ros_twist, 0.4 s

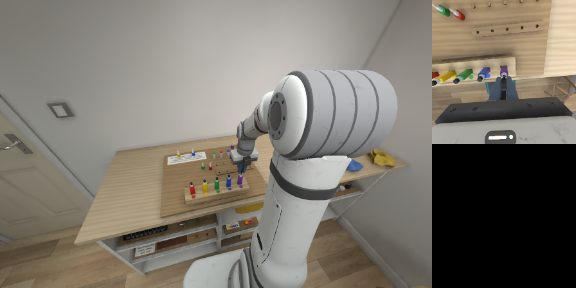R 436 -79 160, 1 0 -100, 3 -100 0, 10. Base. Camera 8 133 679, 77 -16 -62, -20 -98 0

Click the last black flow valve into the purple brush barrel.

twist: {linear: {x: 0.002, y: 0.000, z: -0.043}, angular: {x: 0.00, y: 0.00, z: 0.02}}
gripper: {position: 0.000}
cmd_vel: {linear: {x: 0.000, y: 0.000}, angular: {z: 0.000}}
